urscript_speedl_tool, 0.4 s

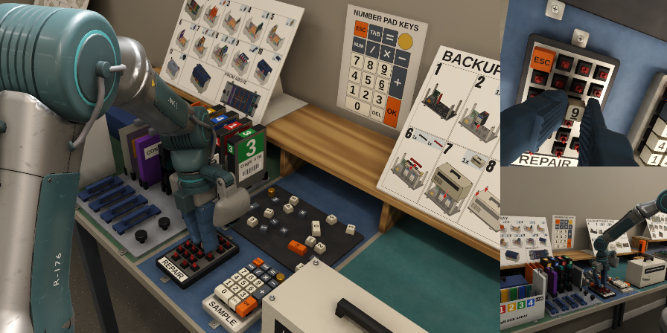R -82 657 689, 12 98 -12, 69 -17 -70, 17. Base. Camera 699, 0 57 82, 100 0 0

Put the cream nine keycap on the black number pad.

speedl(in_tool([0.002, -0.013, -0.033, 0.35, 0.01, 0.00]), a=5)
rq_move(206)
set_base([0.000, 0.000, 0.000])
